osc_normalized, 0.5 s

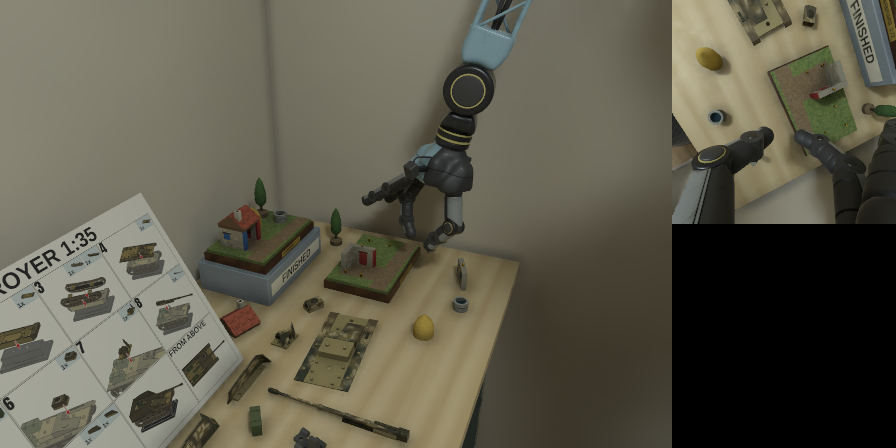R 592 342 98, 1 24 -97, 87 48 13, 27, tips 0 -26 176, 30 125 157, 0 24 178, -30 124 157. Camera -302 630 610, 88 -13 -47, -15 -99 -1

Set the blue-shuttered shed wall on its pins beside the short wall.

[-0.070, -0.196, 0.001, -0.104, -0.093, 0.552, 0.65, 0.000, 0.000, 0.000, 0.000, 0.000, 0.000, 0.000, 0.000, 0.000, 0.000, 0.000, 0.000]
